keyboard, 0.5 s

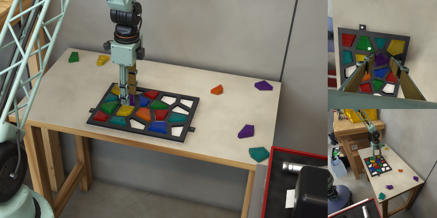R -111 1043 1481, 0 100 0, 28 0 96, 62. Camera 1935, 1 60 80, 100 -2 0

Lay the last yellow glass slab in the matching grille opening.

> r15 w1
